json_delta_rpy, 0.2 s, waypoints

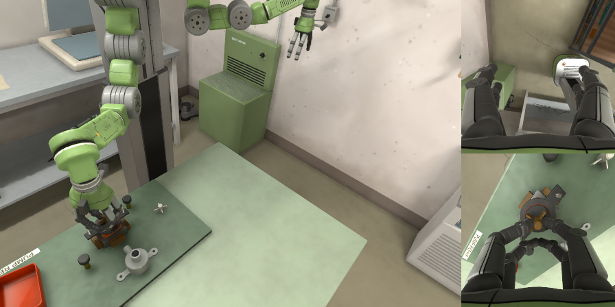R 301 -554 98, 0 0 -100, 86 50 0, 7, tips 19 -12 145, 18 12 146, -18 5 143, -18 -5 143. L 418 473 287, 0 0 -100, 0 -100 0, 126, tips 18 74 147, 18 -74 147, -18 -74 147, -18 74 147. Base. Camera 775 -781 745, -35 67 -65, 85 52 8

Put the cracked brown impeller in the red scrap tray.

{"right": {"position": {"x": 6.4, "y": 7.2, "z": 2.3}, "rotation": {"roll": 0.4, "pitch": -0.3, "yaw": 31.0}, "grip": 0.00, "thumb": {"thumb_x": -0.2, "thumb_y": 21.5, "thumb_z": -11.7}, "index": {"index_x": 0.0, "index_y": -31.8, "index_z": -18.9}, "middle": {"middle_x": 0.0, "middle_y": -23.6, "middle_z": -14.6}, "ring": {"ring_x": 0.0, "ring_y": 23.7, "ring_z": -14.7}}, "left": {"position": {"x": -0.2, "y": 0.3, "z": -0.1}, "rotation": {"roll": 0.0, "pitch": -0.1, "yaw": 0.0}}, "base": {"forward": 0.0, "left": -0.1, "turn_left": 0.0}}
